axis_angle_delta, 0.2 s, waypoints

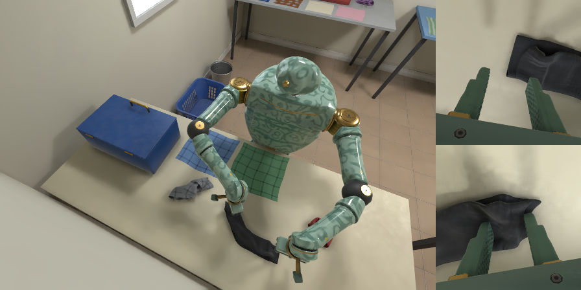R 565 -68 16, 1 -1 -100, -76 -64 -1, 36. L 661 192 71, 0 -1 -100, 6 -100 1, 42. Base. Camera 858 -20 960, -51 -23 -83, -42 91 1

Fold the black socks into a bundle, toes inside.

right position: 0.1 0.1 -0.3; rotation: 0.29 0.96 -0.01 0.5; gripper: 3.4
left position: 0.0 0.0 0.0
base: 0.0 0.0 0.0
